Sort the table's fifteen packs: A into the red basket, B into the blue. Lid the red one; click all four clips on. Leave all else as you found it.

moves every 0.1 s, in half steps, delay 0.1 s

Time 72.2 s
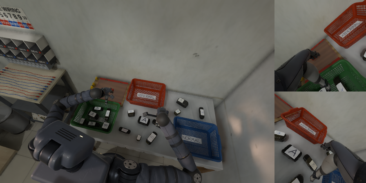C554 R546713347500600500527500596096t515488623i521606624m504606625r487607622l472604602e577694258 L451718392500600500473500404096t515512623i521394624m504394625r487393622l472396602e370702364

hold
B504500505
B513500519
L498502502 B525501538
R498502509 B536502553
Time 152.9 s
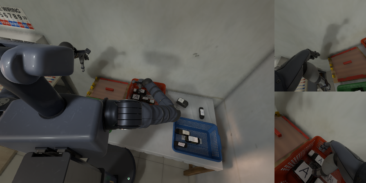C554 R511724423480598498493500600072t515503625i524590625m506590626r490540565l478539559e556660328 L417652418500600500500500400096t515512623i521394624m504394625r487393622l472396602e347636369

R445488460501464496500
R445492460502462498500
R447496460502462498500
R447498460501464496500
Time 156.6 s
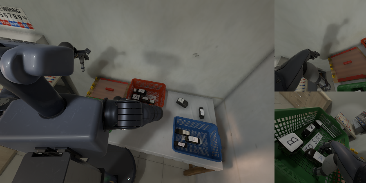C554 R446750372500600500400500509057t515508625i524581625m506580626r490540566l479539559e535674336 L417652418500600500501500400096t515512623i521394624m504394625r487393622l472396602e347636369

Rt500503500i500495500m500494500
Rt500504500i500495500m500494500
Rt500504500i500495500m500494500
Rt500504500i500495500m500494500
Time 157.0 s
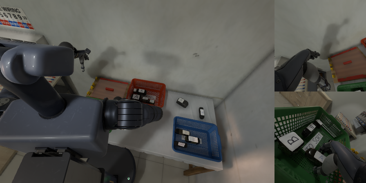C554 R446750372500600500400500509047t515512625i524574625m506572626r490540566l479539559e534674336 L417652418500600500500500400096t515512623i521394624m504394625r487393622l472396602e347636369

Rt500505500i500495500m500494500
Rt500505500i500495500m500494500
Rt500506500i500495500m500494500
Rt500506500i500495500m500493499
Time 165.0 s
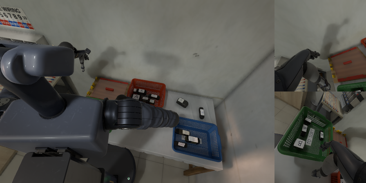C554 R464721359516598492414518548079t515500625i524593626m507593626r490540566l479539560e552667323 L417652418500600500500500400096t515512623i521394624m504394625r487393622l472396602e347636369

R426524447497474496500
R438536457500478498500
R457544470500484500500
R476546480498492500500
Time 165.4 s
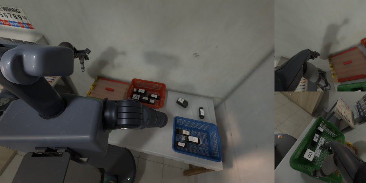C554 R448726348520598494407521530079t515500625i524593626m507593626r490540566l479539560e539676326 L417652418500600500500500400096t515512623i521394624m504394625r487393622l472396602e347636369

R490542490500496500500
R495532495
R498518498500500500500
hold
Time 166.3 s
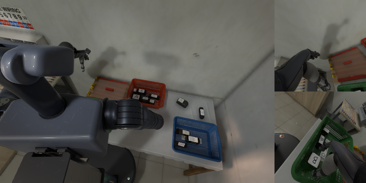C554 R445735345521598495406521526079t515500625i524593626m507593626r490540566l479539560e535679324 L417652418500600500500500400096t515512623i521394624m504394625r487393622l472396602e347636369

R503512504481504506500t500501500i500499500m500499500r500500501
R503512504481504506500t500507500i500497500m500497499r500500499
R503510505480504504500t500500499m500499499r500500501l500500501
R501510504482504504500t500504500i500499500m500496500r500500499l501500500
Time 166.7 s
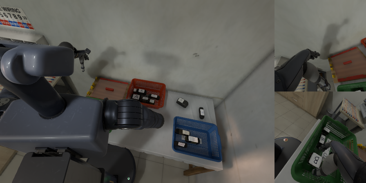C554 R445738345517597483406521526072t515504625i524591626m507591625r490540566l478540559e536678326 L417652418500600500500500400096t515512623i521394624m504394625r487393622l472396602e347636369

R500512502483504505500t500497500m500500501r500500501l501499501
R502512502487504505500t500498500
R502510502
R500510500
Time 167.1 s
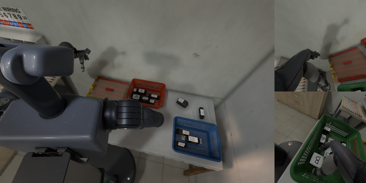C554 R445740346513595470406521526071t515504625i524590626m506590626r490540566l479539560e536678327 L417652418500600500500500400096t515512623i521394624m504394625r487393622l472396602e347636369

R500512498
R500512498
R500512498
R500512500
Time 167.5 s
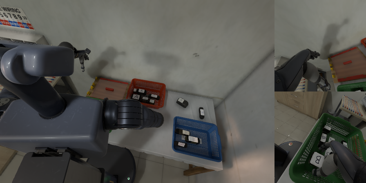C554 R445742346513594470406521526072t515504624i524590626m507590626r490540566l479539560e535678327 L417652418500600500500500400096t515512623i521394624m504394625r487393622l472396602e347636369

R502510500
R502510498
R500512498
R500512498
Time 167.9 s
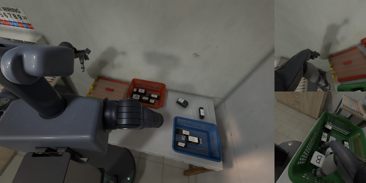C554 R446745345513594470406521526072t515504624i524590626m506590626r490540566l479539560e535678326 L417652418500600500500500400096t515512623i521394624m504394625r487393622l472396602e347636369

R500512500
R500510500
hold
R502502498
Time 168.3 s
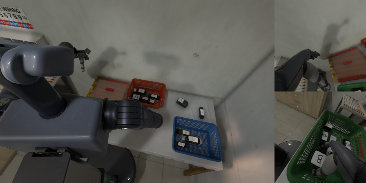C554 R445747345513594470406521526072t515504624i524590626m506590626r490540566l479539560e534679326 L417652418500600500500500400096t515512623i521394624m504394625r487393622l472396602e347636369

hold
hold
Rt500504500i500497500m500495500
Rt500511500i500490500m500488500
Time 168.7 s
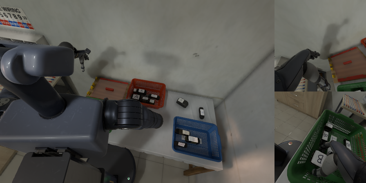C554 R446748345513594470406521526071t515504624i524590626m506590626r490540566l479539560e534679326 L417652418500600500500500400096t515512623i521394624m504394625r487393622l472396602e347636369

Rt500511500i500490500m500488500
Rt500511500i500490500m500489500
Rt500503500i500496500
Rt500497500i500495500m500500499
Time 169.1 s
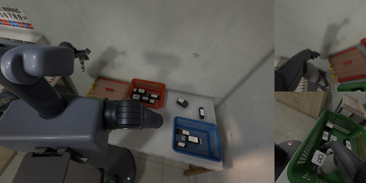C554 R446748345513594470406521526050t515513625i524579626m507578626r490540566l479539560e534679326 L417652418500600500500500400096t515512623i521394624m504394625r487393622l472396602e347636369

Rt500502499i500498499m500497498r500500499l500500499
Rt501511499i500495499m500494498r500500498l500500498
Rt501518498i499493499m500492499r500500497l500500497
Rt501518498m500491498r500500497l501500497
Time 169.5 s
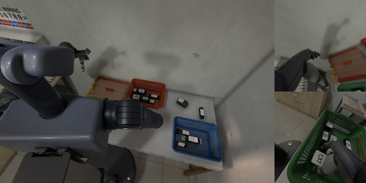C554 R446748345513594470406521526049t515513624i524576625m507577625r490540565l479539559e534679326 L417652418500600500500500400096t515512623i521394624m504394625r487393622l472396602e347636369

Rt501518498i499491499m499490498r500500497
Rt501518497r500500497l501501497
Rr500500497
Rr500500497l500500498
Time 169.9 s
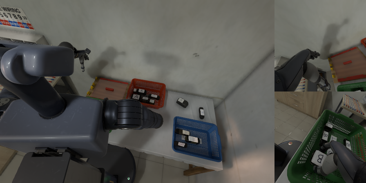C554 R446747345513594470406521526047t515514624i523576625m506577625r490540561l479539555e534679326 L417652418500600500500500400096t515512623i521394624m504394625r487393622l472396602e347636369

Rt500518497r500500497l500500498
R500496500
R500478500
R500456500r499501499l500501499
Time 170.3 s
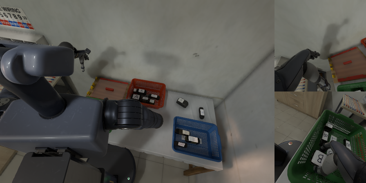C554 R446747345513594470406521526047t515514624i523576626m506577626r491539558l479540553e534679326 L417652418500600500500500400096t515512623i521394624m504394625r487393622l472396602e347636369

R498434500
R500418502500502500500e516482519
R502404502500514500500r500501499l500501499
R508398500498528500500
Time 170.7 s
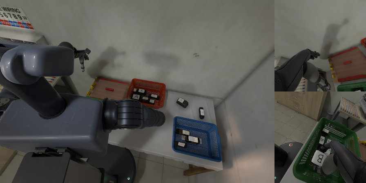C554 R446732345512595470406521528047t515514624i523576626m506577626r490540557l479541552e537676328 L417652418500600500500500400096t515512623i521394624m504394625r487393622l472396602e347636369

R532410498498536500500
R560432496500536498500r500502499
R584462493500536498500
R595484493500538500500
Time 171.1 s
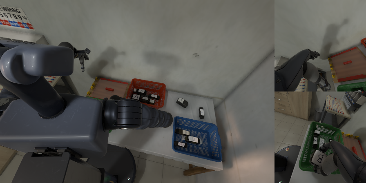C554 R454714345504595468416521551047t515514624i523576626m506577626r490542556l478541551e547671324 L417652418500600500500500400096t515512623i521394624m504394625r487393622l472396602e347636369

R596498493500538500500
R593500494498536500500
R591500494498536500500
R589502495500538498500
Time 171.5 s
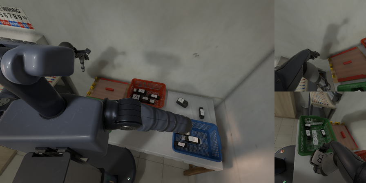C554 R474713343494594467434521572047t515514624i523576626m506577626r490543556l478541551e565656311 L417652418500600500500500400096t515512623i521394624m504394625r487393622l472396602e347636369

R587502495500538498500
R585500495500538500500
R584500493500538500500
R582500494500536498500
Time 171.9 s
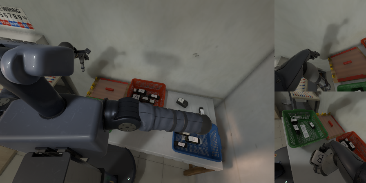C554 R493713342486594470457521588047t515514624i523576626m506577626r490543556l478541551e576634302 L417652418500600500500500400096t515512623i521394624m504394625r487393622l472396602e347636369

R580500494500536498500
R578500495500538500500
R578500495500538500500
R578500493500538500500
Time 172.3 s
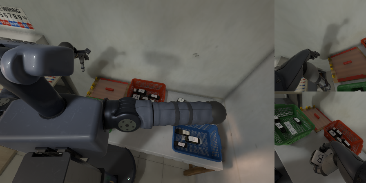C554 R510714341479594475482521596047t515514624i523576626m506577626r490543556l478541551e580612304 L417652418500600500501500400096t515512623i521394624m504394625r487393622l472396602e347636369

R578498493500538500500
R578500493500540500500
R578500495500540500500
R578500495500538500500
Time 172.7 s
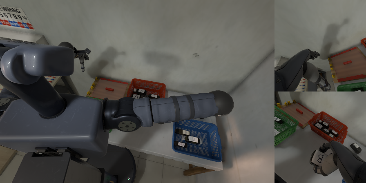C554 R526714340472594482510521597047t515514624i523576626m506577626r490543556l478541551e579598307 L417652418500600500500500400096t515512623i521394624m504394625r487393622l472396602e347636369

R578500493500538500500
R576500493500538500500
R576498495500538500500
R578498495498538498500
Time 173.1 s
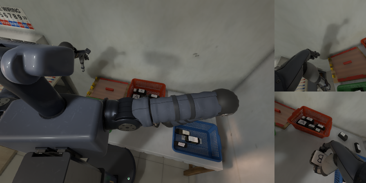C554 R543714339468594491536521591047t515514624i523576626m506577626r490543556l478541551e578592304 L417652418500600500500500400096t515512623i521394624m504394625r487393622l472396602e347636369

R578500493498538498500e497488474
R578500493500538500500e498494462
R576500493502538500500e499496464
R578500493500538498500e498498470
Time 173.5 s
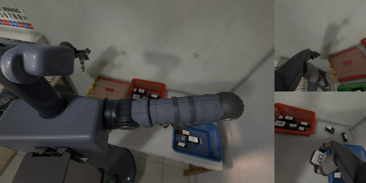C554 R560713338467594500560521577047t515514624i523576626m506577626r490543556l478541551e577589298 L417652418500600500500500400096t515512623i521394624m504394625r487393622l472396602e347636369

R578500493500538500500e498500470
R580498492500538500500e497500474
R580498492500536498500e497502476
R582498494500536498500e498506482
